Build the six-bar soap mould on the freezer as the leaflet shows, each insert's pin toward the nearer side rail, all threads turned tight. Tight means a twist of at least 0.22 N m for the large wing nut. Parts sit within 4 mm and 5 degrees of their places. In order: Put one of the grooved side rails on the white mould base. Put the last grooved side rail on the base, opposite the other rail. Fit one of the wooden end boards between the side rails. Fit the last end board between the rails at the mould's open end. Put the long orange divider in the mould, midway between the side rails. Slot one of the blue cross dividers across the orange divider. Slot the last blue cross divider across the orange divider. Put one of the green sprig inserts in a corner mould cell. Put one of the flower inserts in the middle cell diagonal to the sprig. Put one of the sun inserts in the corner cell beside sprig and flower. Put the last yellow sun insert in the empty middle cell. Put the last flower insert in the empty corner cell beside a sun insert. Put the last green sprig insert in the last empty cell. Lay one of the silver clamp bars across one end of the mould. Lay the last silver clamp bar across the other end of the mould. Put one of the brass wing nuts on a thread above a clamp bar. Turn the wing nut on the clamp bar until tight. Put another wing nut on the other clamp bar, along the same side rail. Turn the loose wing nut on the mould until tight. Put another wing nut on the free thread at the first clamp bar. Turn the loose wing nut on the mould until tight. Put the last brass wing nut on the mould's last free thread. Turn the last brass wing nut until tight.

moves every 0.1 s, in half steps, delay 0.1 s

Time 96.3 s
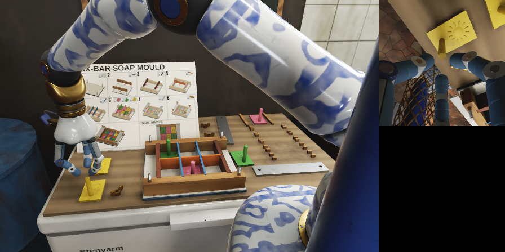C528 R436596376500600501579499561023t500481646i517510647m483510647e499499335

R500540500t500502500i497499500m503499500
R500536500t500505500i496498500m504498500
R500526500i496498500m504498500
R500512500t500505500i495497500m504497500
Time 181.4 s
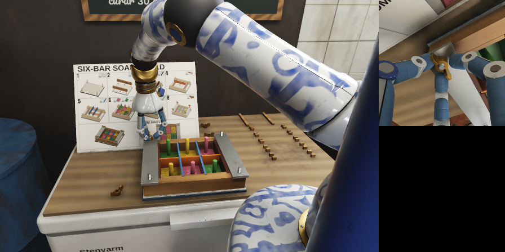C528 R469599426500600502562501421021t500480646i517509646m485508645e502507357

R502480501500498500500e499496495
R500474500500490500500
R500476500500476500500
R500484500500442500500t500501500m499501500
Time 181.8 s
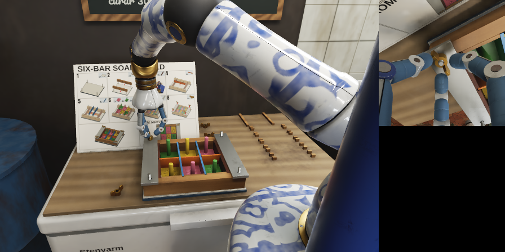C528 R469595426500600502566501425023t500479646i517509646m485508645e503505356

R503494499500408500500i501501500m498502501
R501498498500390500500m497502501
R503500499500388500500t500499501i501501501
R502500501500388500500m498501501
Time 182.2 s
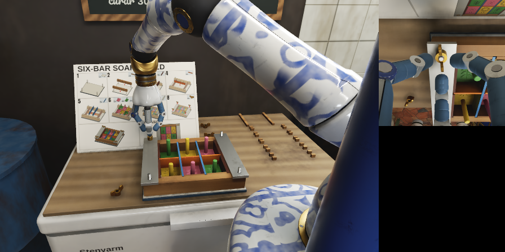C528 R469594426500600502598500482024t500479646i518510646m483510646e507502359

R502498501500386500500
R500498500500386500500
R502500501500388500500
R502500501500388500500
